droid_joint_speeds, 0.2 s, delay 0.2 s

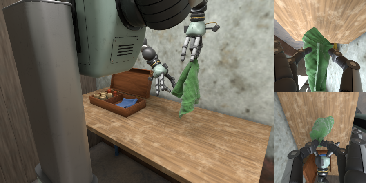R joints 130 31 -117 114 -71 25 -10, 491 -147 417, 6 0 -100, -100 1 -6, 0, tips 0 -12 143, 23 85 143, 0 4 143, -23 77 145. L joints 88 35 -111 104 -30 10 -22, 501 -25 233, -1 -67 -75, 100 -1 0, 41, tips 0 30 144, 23 -99 132, 0 -29 147, -23 -103 129. Torso joints 918. Base. Camera -291 -475 520, 71 63 -32, 66 -75 -2

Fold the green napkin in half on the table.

[0.00, 0.00, 0.00, 0.00, 0.00, 0.00, 0.00, 1.00, 0.000, 0.000, 0.000, 0.000, 0.000, 0.000, 0.000, 0.000, 0.000, 0.000, 0.000, 0.000, -0.07, -0.08, 0.00, -0.07, 0.03, -0.04, -0.01, 0.67, 0.000, 0.000, 0.000, 0.000, 0.000, 0.000, 0.000, 0.000, 0.000, 0.000, 0.000, 0.000, 0.000, 0.000, 0.000, 0.00]
